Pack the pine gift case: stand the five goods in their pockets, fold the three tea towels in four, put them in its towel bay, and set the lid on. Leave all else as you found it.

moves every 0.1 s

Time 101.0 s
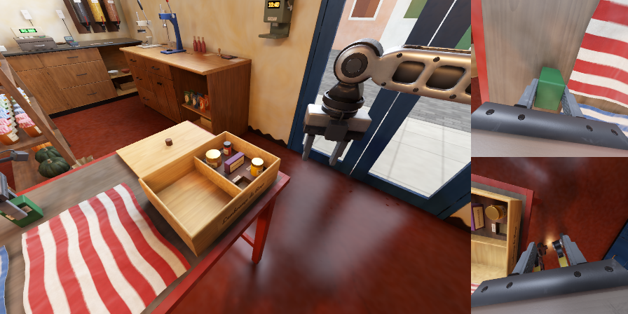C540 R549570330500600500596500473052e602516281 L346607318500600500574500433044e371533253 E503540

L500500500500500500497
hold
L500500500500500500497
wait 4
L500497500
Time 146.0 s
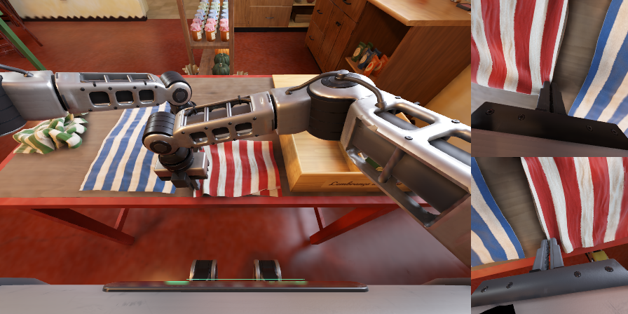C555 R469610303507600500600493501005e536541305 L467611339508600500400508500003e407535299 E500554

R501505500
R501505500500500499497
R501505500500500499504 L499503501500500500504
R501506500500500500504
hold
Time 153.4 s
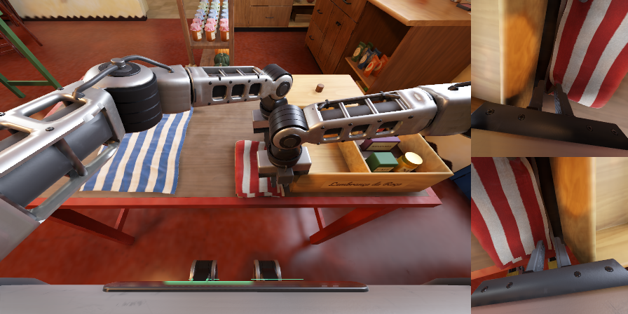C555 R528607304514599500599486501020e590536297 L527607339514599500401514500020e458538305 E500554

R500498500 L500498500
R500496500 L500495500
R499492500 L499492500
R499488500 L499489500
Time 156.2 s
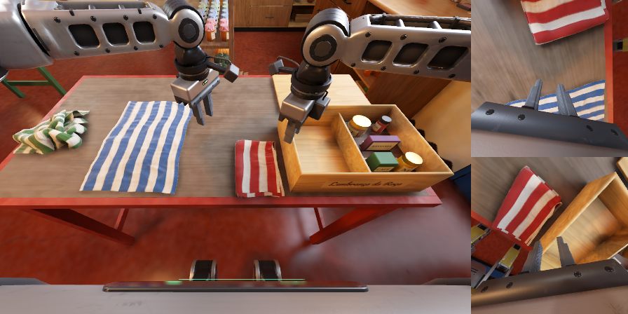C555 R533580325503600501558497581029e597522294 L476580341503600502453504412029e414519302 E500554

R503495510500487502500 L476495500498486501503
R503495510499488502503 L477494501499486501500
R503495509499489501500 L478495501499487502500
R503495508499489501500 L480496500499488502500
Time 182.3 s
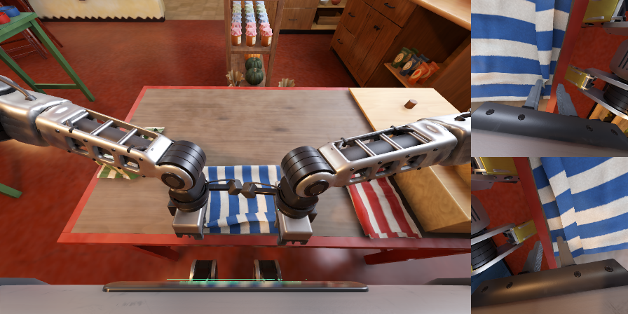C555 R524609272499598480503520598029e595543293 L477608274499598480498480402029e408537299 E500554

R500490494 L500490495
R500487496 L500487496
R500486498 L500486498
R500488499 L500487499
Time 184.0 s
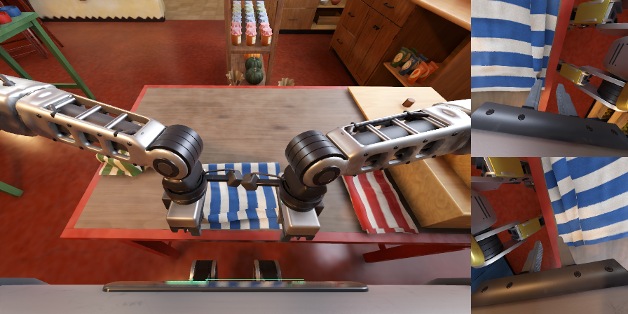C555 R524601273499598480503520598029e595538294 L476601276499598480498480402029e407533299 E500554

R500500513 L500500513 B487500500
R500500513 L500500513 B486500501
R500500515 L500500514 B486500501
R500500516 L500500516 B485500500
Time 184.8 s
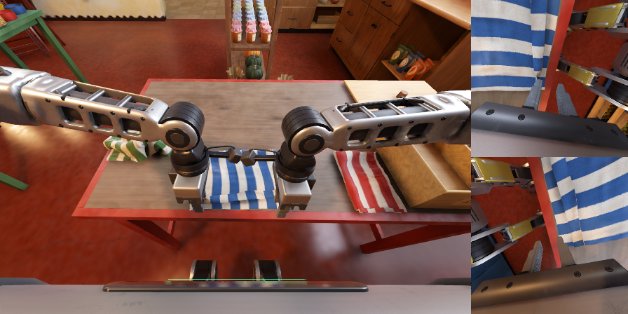C555 R524601286499598479503521598029e596537294 L476601289499598480498480402029e407530299 E500554

R500500513 L500500513 B487500500
R500500512 L500500512 B488500500
R500500511 L500500511 B489500501
R500500509 L500500509 B491500501
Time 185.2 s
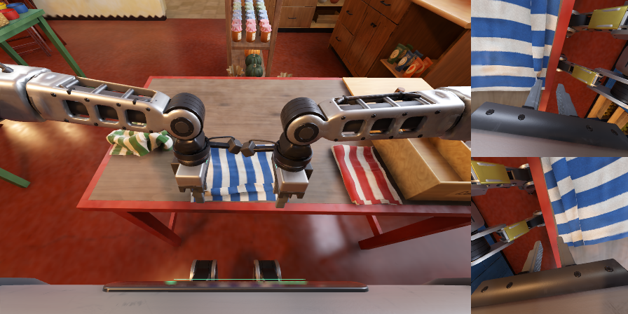C555 R524601291499598479503521598029e595536294 L476601294499598480498480402029e407530299 E500554

R499500507 L500500506 B494500500
R499500505 L500500504 B496500500
L500500503
L500500501
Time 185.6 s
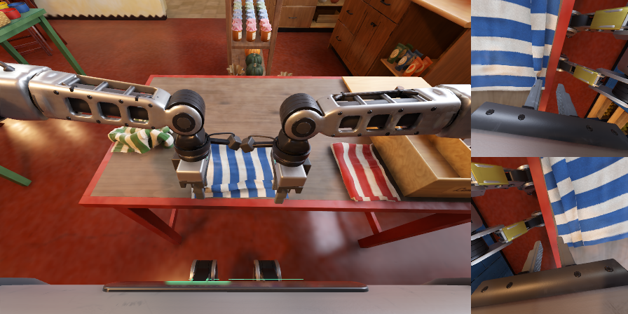C555 R524601293499598480503520598029e595536294 L476601296499598480498480402029e407530299 E500554

hold
hold
hold
R500500502 L500500501
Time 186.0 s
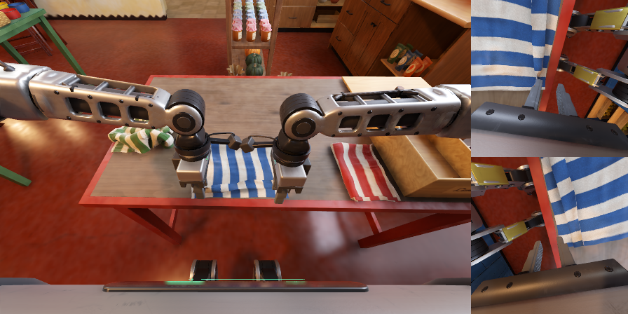C555 R524601293499598480503520598029e595536294 L476601296499598480498480402029e407530299 E500554

R500501505501500500497 L501501504501500500497
R499502510502500500500 L502502507502500500500
R498502513503500500496 L502502509503500500497
R498502517504500500500 L503502511504500500500
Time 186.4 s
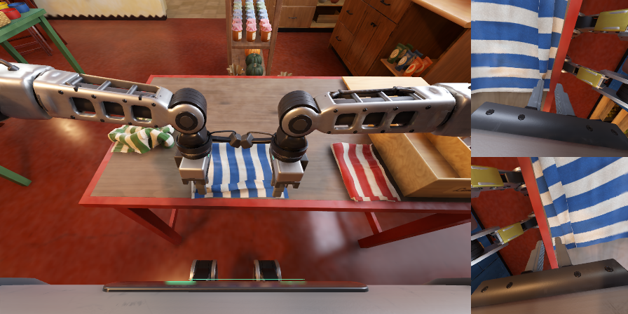C555 R523601298499599483502517598022e594536295 L477601299499599483498483401023e408530299 E500554

R499503520505500500496 L503503513505500500496
R499503520505500500500 L503503514505500500500
R498503520505500500497 L503503514505500500496
R498503520505500500500 L504503513505500499500
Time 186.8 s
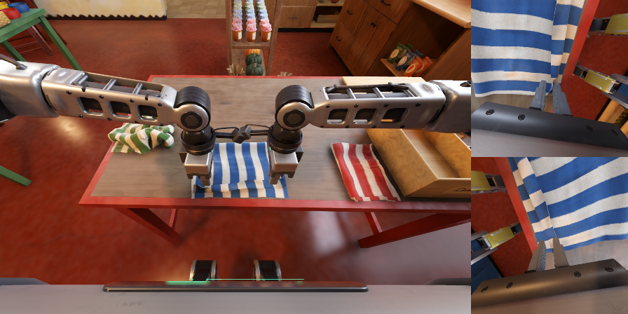C555 R522603307499600490503510599015e593536296 L479603305499600490498490400015e410530300 E500554

R498504520505500499497 L504504513505500499500
R499505517504500499500 L503505511504500500500
R499507513503500500500 L502507509503500500497
R499510508502500500500 L501510506502500500500
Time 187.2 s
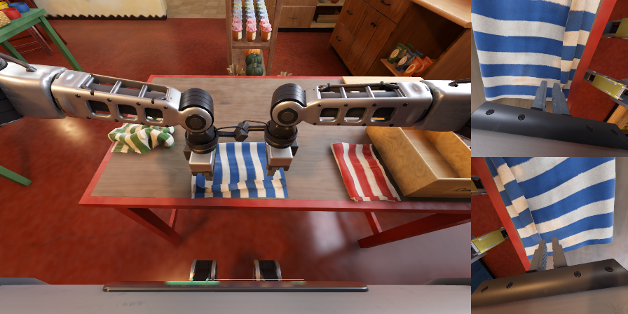C555 R522605313500600495503505600012e590537297 L480605310500600496498496400012e411531301 E500554

R499511505502500500500 L501511503
R500511502 L500511502501500500500
R500510501 L500510501
R500508500 L500508500
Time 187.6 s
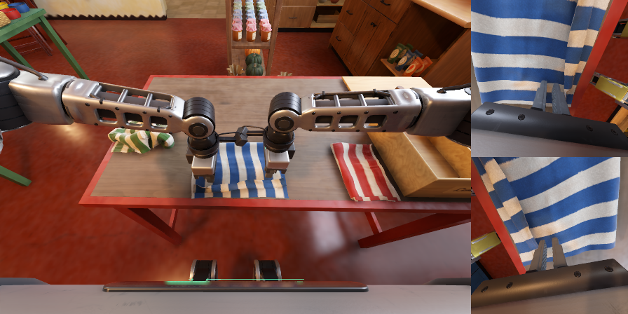C555 R522610314500600497503503600012e590539297 L480610311500600497498497400012e412534301 E500554

R500505500 L500505500
R500503500 L500503500
R500502499500500500506 L500502499500500500506
R500501498 L500501498
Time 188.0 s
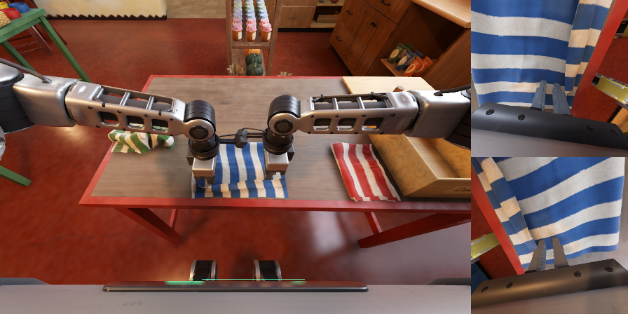C555 R522611314500600497503503600018e589540297 L480611310500600497498497400018e412535301 E500554

R500500497500500500511 L500500497500500500510
R500500496 L500501496
R500500496500500500506 L500501496500500500506
R500500496 L500500496
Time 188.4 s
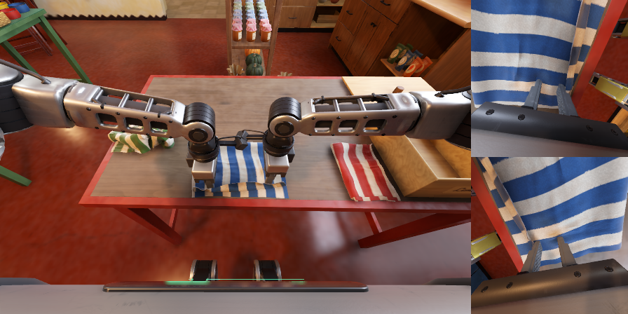C555 R522611313500600497503503600032e590540297 L480611309500600497498497400030e412535301 E500554

R500500496500500500507 L500500497499500500506
R500500496 L500500497
R500500496499500500507 L499501496500500500506
R500500496e500496501 L499501496
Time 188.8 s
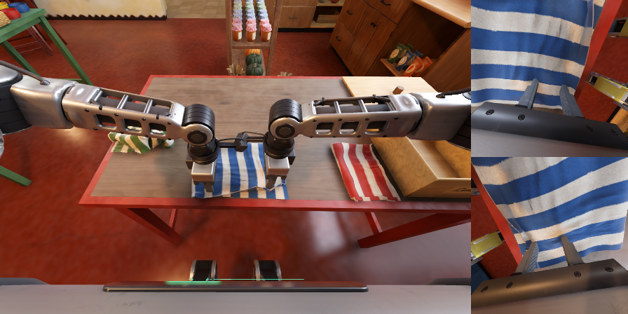C555 R522611311500600496503504600045e590540297 L480611307500600497498497400042e411535301 E500554

R500500496500500500506 L500500496500500500506
R500500497 L500500496
R500500497500500500507 L500501497500500500506e501496501
R500500496 L500500497e502497501
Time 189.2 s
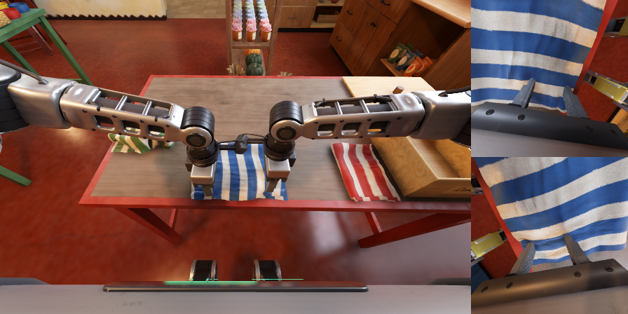C555 R522611309500600497503503600059e590539297 L480611306500600497498497400055e411534301 E500554

R500500496500500500507 L500500496499500500506
R500500496 L500500496
R500500496500500500506 L500500496500500500506
R500500496 L500501496
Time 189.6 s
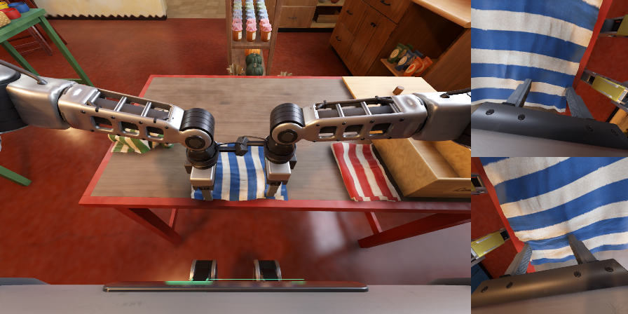C555 R522611308500600497503503600072e591539296 L480611304500600497497497400067e411534301 E500554

R500500497 L500501497
hold
L499500499
R500498500 L499498499
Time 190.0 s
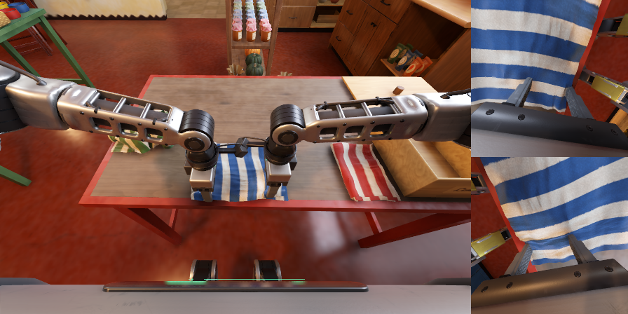C555 R522611307500600497503503600072e591540296 L480611303500600497498497400067e411534300 E500554

R500495500 L500495500
R500490500 L501490500
R500486500 L500486500
R499484500 L500484501
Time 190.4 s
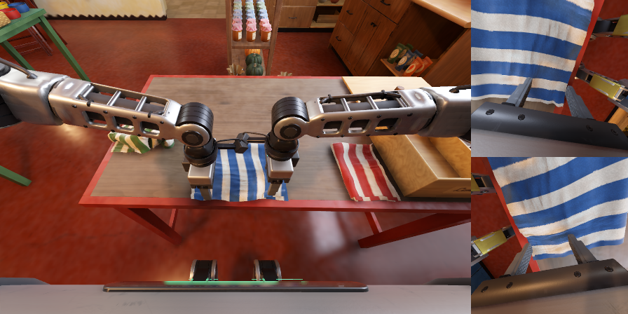C555 R522606307500600497503503600072e591538296 L480606303500600497498497400067e410532300 E500554

R499483500 L500483500
R500484500 L500484500
R500487500 L500487500
R501493499 L500493500
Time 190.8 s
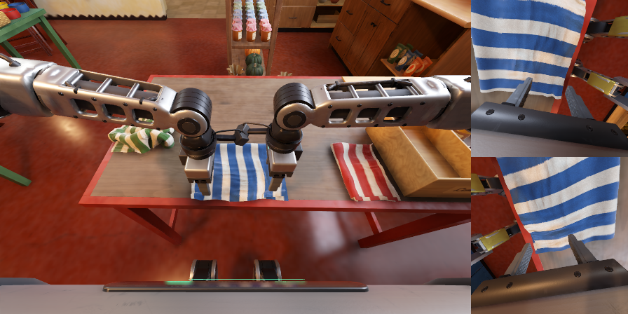C555 R521600307500600497503503600072e592535297 L480600303500600497498497400067e410529300 E500554

R501498500
hold
hold
R499500499500501500500 L500500502500501500500
R498500499500502500497 L499500503500503500497
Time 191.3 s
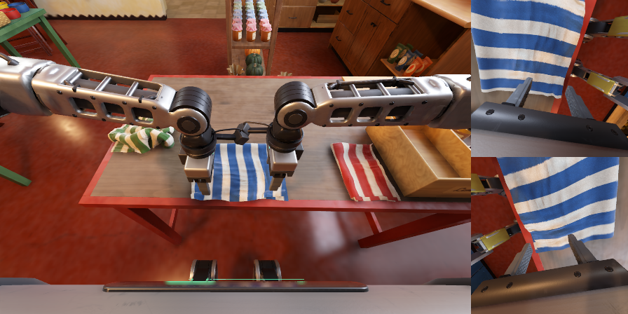C555 R522600307500600497503503600072e592534297 L480600304500600497497497400067e410529300 E500554

R497500498500504500500 L499499505500505500500
R497499498500506500495 L498499508500506500497
R496499496500508500500 L497499510501509500500
R495499495501510500495 L496499512501511500496
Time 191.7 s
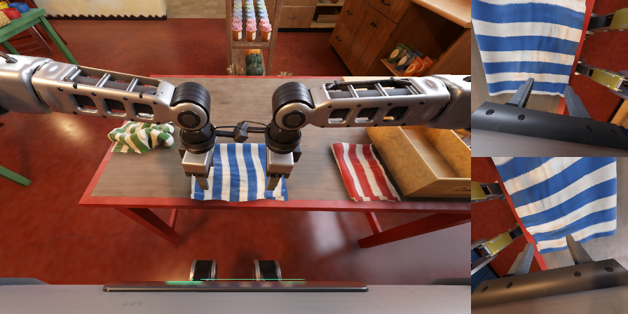C555 R521599306500600497510503599064e591535297 L479599306500600497489497401061e409528300 E500554

R494498495501512500500 L495498515500513500500
R493498494501513500495 L495498516500514499495
R493498494500514499500 L495498516501514499500e498495499
R493498494500514499494 L495498516501515500496
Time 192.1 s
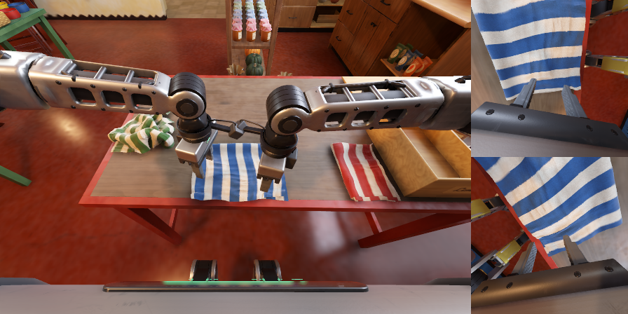C555 R517599303500600498531502595054e589536298 L477599313500600498467498406052e408527300 E500554

R493498494501513500500 L496498517501515500500
R493498494501513500495 L496498517501515500495
R493498494500514500500 L495498516501514500500
R492498494500514500496 L495498516501514499497
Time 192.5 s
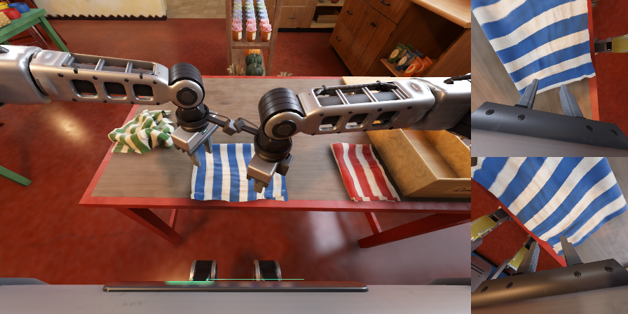C555 R514598301500600499550501587043e586537299 L475598321499600499447499415043e408526300 E500554

R491499495501513500500 L495498516501515499500
R490499496501512500500e489499505 L495499515501515500497
R487500496500512500500 L496500513500514500500
R485500498500513499497 L496501511500514499500
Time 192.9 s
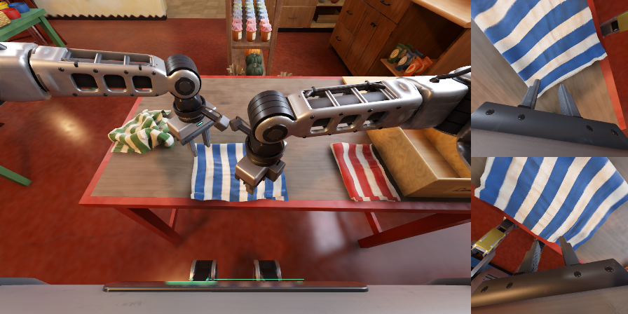C555 R511597299500600500564500577039e582537302 L473597327500600500431500427037e408526299 E500554

R483501499501512499500 L496502509501514499500
R481501500501512499500 L495502508501514499500
R480502500500512500500 L496502508501514499500
R479503500500511500500 L496503507501514499500e498499499
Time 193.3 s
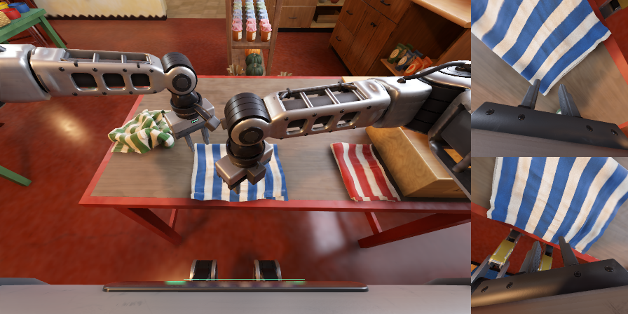C555 R502598298502600500579498561036e573539304 L471598331502600500416502446037e407527299 E500554

R479503501501511499500 L496503506501514499500e498498499
R478502501501512499500 L496503505501514499500
R478502501500512499500 L496503505500514499500
R479502501500511500500 L497503505500514499500
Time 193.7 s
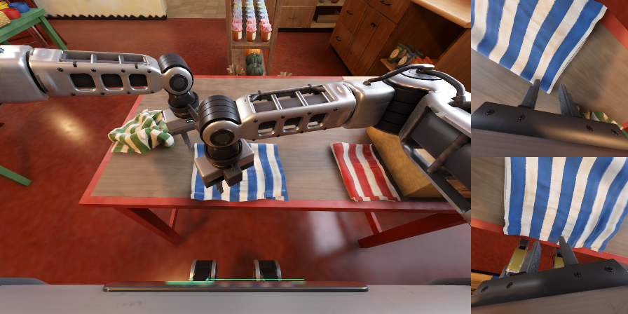C555 R492599299503600501589497546036e562541306 L469599333504600501406504466037e406527298 E500554

R479503500501511500500 L497503506501513499500
R479503500501511499500 L496504505501513499500
R479502501500512499500 L497503505500512499500
R479502501500512500500 L497502504500510499500
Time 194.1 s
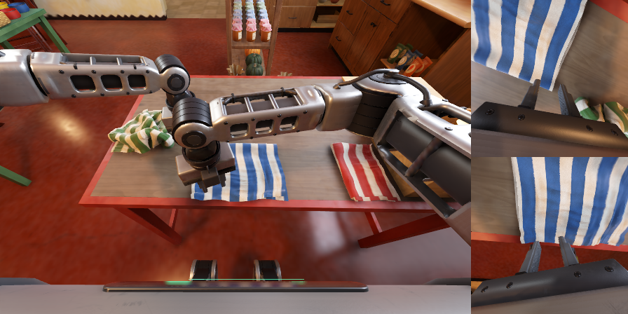C555 R484600299505600501594495533036e552542306 L468601335505600501402505483037e405528298 E500554

R479503501501511500500 L498502503500508499500
R479503501501511499500 L498502502500506499500
R481504501500510499500e480499498 L499503502501504500500
R484505502500508500500 L499504501501502500500
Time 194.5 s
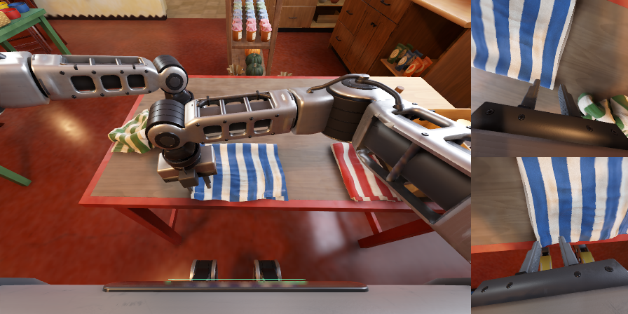C555 R475601299506600500599494515036e542543305 L467601337506600500400506494037e405529298 E500554

R487507503501507500500 L500506500500501500500
R490509503501505500500 L500508500
R494511503500503500500 L500510500
R497511503500502500500 L500511500
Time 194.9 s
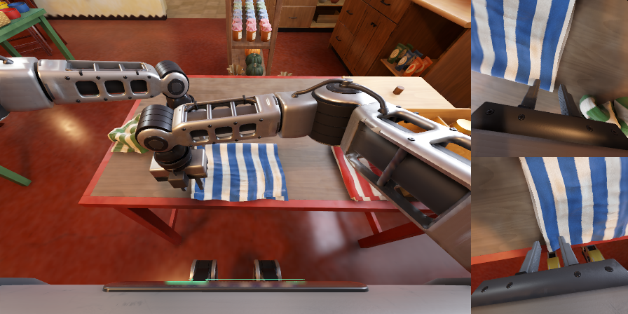C555 R469605301507600500600493506036e538545304 L467605337506600500400506495037e405531298 E500554

R498511503 L500511500
R499511503 L500511500
R500509502 L500509500e502500501
R501507501 L500507500
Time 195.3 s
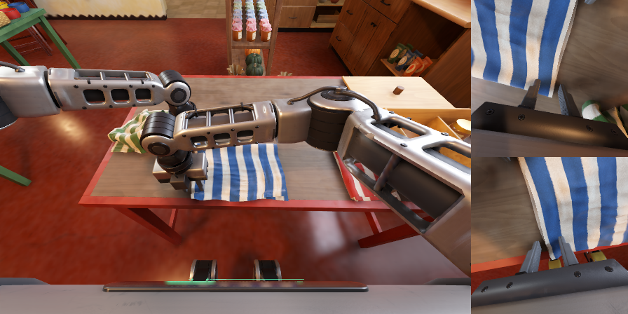C555 R469610302507600500600493505036e537547303 L467610337506600500400506495037e406533298 E500554

R500505501 L500504500
R500503501 L500504500
R500502500
L501501500
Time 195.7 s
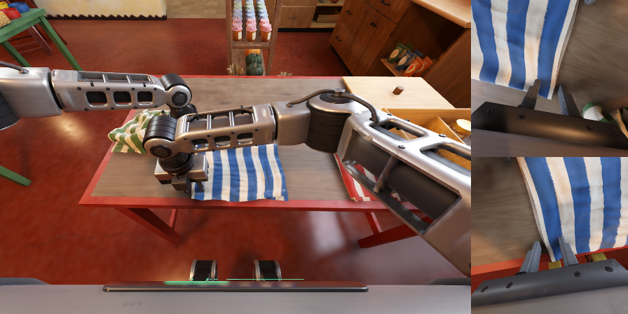C555 R469611302506600500600494505036e537548303 L466611337506600500400506495037e407533298 E500554

hold
L500501500
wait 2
R500501500
R500501500500500500495 L500502500500500500494
R501502500 L501502500
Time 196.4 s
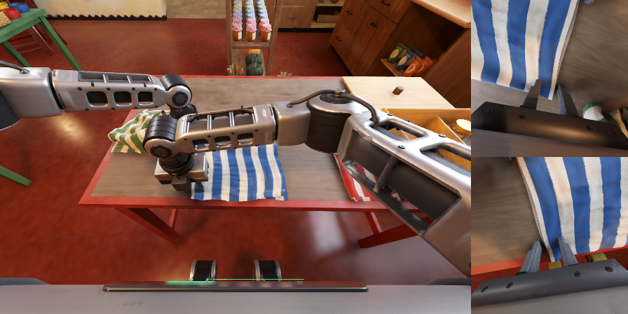C555 R469611302506600501600494505031e537548303 L467611337506600501400506495031e407533298 E500554

R502501500500500500495 L503502500500500500495
R503501500
R503501500500500500493 L504501500500500499493
R504501500 L504501500
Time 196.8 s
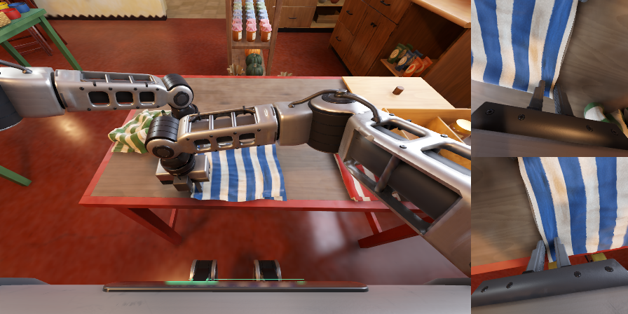C555 R470611302506600501600494505019e538548303 L468611337506600501400506495019e407533299 E500554

R503502500500500499495 L503502500500500500495
R503502500 L503502500
R503502499500500500494 L503502500500500500495
R506502499 L505502500
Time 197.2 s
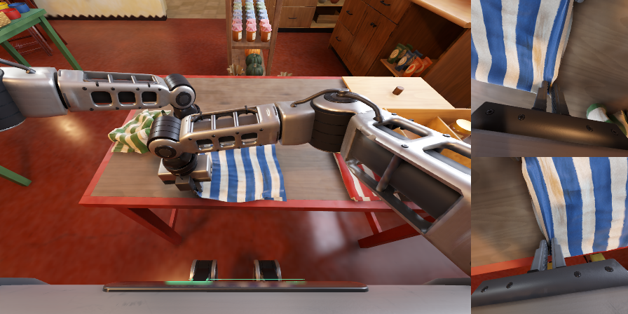C555 R471611302507600501600493505009e539548303 L469611337506600500400506496010e408534299 E500554

R507502499499500500497 L507502500500500500497
R506502499 L505502501
R502502499499500500497 L501502501500500500497
L500502501
